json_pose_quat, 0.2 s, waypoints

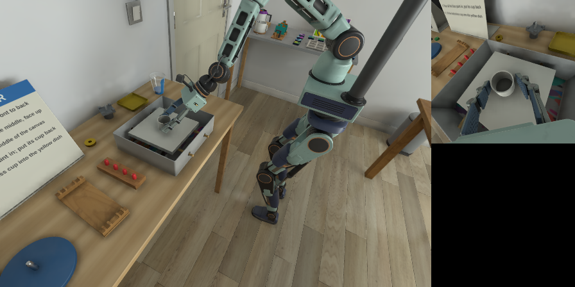R 532 476 89, 53 47 -70, 66 -75 0, 68. Base. Camera 107 1002 641, 26 -66 -70, -89 -44 9
{"arm": {"position": [0.532, 0.476, 0.089], "rotation": [0.136, -0.862, -0.328, -0.362], "gripper": 0.068}, "base": [0.000, 0.000, 0.000]}

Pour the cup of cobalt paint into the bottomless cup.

{"arm": {"position": [0.533, 0.476, 0.089], "gripper": 0.074}}
